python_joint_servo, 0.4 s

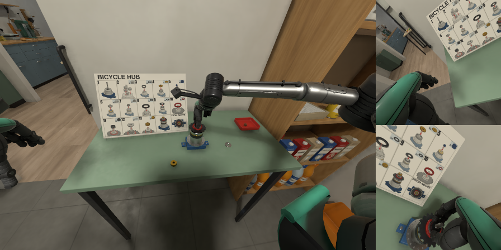R joints 127 66 -118 121 63 -76 84, 510 -268 129, 0 1 -100, 91 -42 0, 16, tips 15 32 124, 24 62 125, 5 63 125, -10 43 55, -22 42 51. L joints 59 59 -30 132 59 -101 51, 451 212 194, 0 1 -100, -100 0 0, 96, tips 15 12 123, 21 -106 124, 4 -106 125, -13 -107 122, -28 -104 102. Torso joints 233. Base. Camera 143 -38 447, 71 -36 -61, -41 -91 6
right.servo_j([2.216, 1.147, -2.058, 2.104, 1.093, -1.327, 1.458])
right.gripper.move(0.016)
right.move_thumb(0.015, 0.032, 0.124)
right.move_index(0.024, 0.062, 0.125)
right.move_middle(0.005, 0.063, 0.125)
right.move_ring(-0.010, 0.043, 0.055)
right.move_little(-0.022, 0.042, 0.051)
left.servo_j([1.036, 1.024, -0.526, 2.297, 1.024, -1.761, 0.885])
left.gripper.move(0.096)
left.move_thumb(0.015, 0.012, 0.123)
left.move_index(0.021, -0.106, 0.124)
left.move_middle(0.004, -0.106, 0.125)
left.move_ring(-0.013, -0.107, 0.122)
left.move_little(-0.028, -0.104, 0.102)
torso.move(0.233)
base.move(0.000, 0.000, 0.000)

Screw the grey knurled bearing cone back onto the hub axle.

right.servo_j([2.121, 0.808, -2.002, 1.826, 1.326, -1.813, 2.265])
right.gripper.move(0.001)
right.move_thumb(0.019, 0.060, 0.112)
right.move_index(0.022, 0.048, 0.120)
right.move_middle(0.005, 0.050, 0.119)
right.move_ring(-0.010, 0.044, 0.055)
left.servo_j([1.032, 1.025, -0.527, 2.298, 1.022, -1.758, 0.885])
torso.move(0.234)
